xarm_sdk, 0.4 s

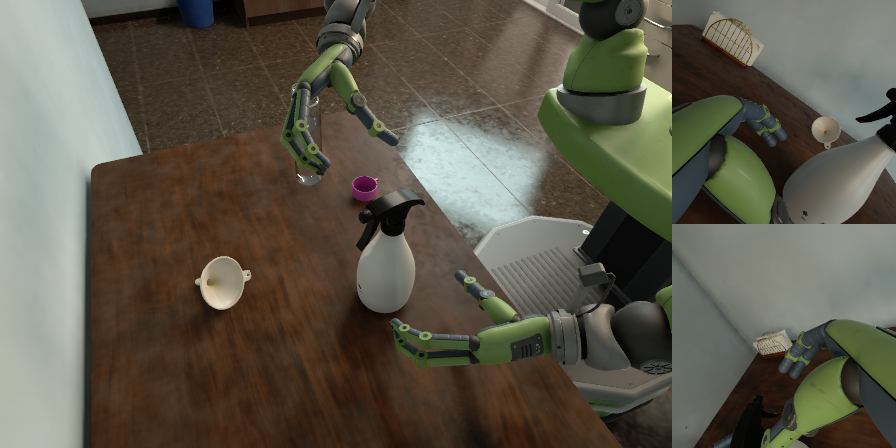R 736 17 995, -13 86 -50, 99 16 1, 92, tips 15 -13 143, 23 94 144, 6 95 143. L 677 167 819, 32 -87 -37, -94 -34 0, 118, tips 15 25 142, 23 -108 144, 6 -108 144. Camera 924 433 1345, -24 -63 -73, -93 36 0
right.set_servo_cartesian([736.1, 17.2, 995.2, 179.1, -59.9, 99.7])
right.set_gripper_position(661)
right.move_thumb(14.7, -12.6, 142.8)
right.move_index(22.7, 93.7, 144.0)
right.move_middle(5.9, 94.7, 143.4)
left.set_servo_cartesian([676.5, 166.7, 818.5, 179.9, -68.2, -69.7])
left.set_gripper_position(850)
left.move_thumb(15.2, 25.4, 141.8)
left.move_index(23.2, -107.9, 143.8)
left.move_middle(5.9, -107.8, 143.7)

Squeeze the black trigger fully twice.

finish()
